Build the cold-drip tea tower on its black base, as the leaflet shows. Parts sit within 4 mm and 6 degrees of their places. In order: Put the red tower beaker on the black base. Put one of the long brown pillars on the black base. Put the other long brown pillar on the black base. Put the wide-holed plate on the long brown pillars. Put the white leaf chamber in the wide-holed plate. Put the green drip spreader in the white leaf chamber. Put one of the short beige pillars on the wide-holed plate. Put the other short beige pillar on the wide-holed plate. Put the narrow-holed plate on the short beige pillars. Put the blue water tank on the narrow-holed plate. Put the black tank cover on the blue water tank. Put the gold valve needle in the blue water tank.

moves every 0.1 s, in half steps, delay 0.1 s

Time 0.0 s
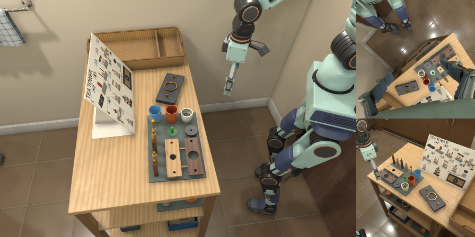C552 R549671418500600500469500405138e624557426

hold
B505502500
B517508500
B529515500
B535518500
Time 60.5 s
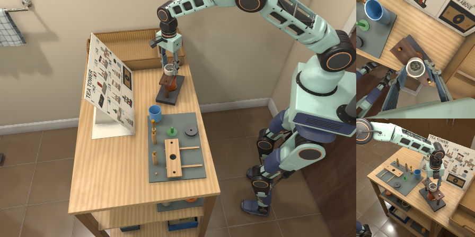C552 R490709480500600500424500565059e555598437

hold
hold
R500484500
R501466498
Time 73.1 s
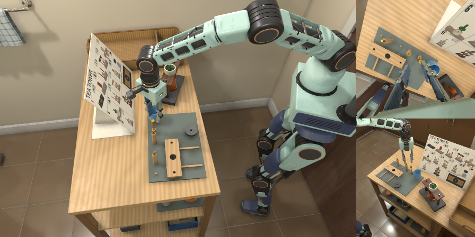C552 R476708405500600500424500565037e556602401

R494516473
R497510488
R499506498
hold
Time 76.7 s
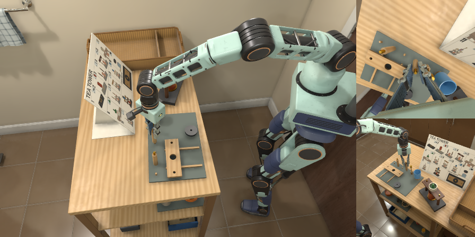C552 R475723398500600500424500565018e552613397

R528424533
R544432550
R550448565
R554460578
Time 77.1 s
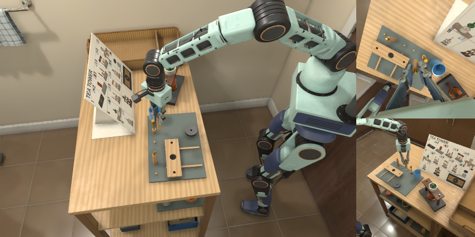C552 R482708406499600500424499565018e559598400

R554470584
R548472588
R546474593
R540474595
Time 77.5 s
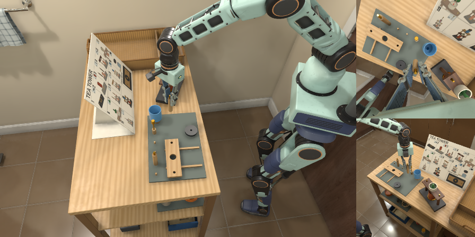C552 R493701425499600500424500565018e566585407

R532474597
R527474599
R521474600
R514474600
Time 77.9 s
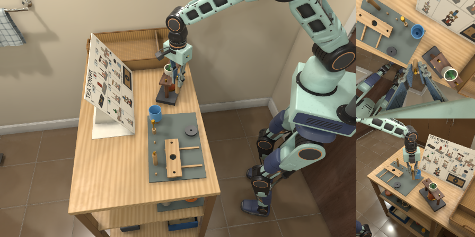C552 R500695447500600500424500565018e569579417

R507472602
R500474602
R492476602
R487478600
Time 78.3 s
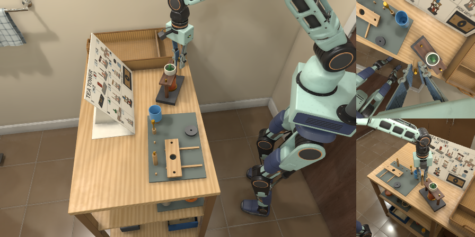C552 R501689469500600500424500565018e569579428

R483484599
R478490598
R479510579
R482526559
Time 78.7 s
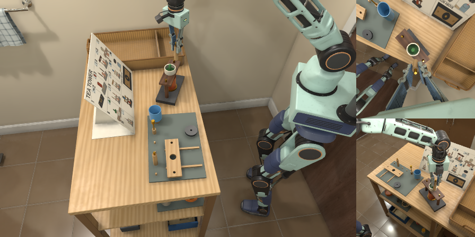C552 R497686490500600499424500565018e564586440

R489530532
R496526514
R499514502
hold
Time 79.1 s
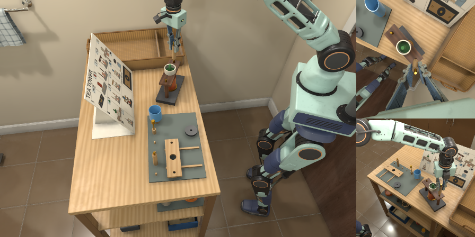C552 R495692497500600500424500565018e560593446

hold
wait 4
R500502500
R499506502
R499508502
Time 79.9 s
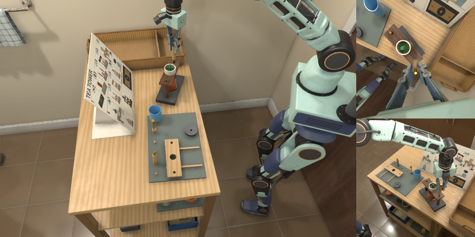C552 R495693497500600500424500565018e560593446

R500510500
R499510498
R499508498
R500508500
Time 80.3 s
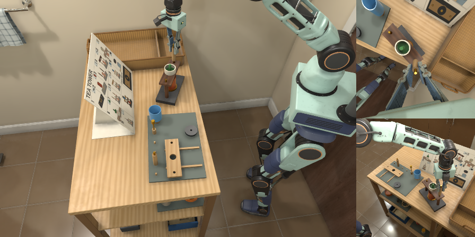C552 R494695497500600500424500565018e560594446

R500510500
R500512500
R500512500
R500510500
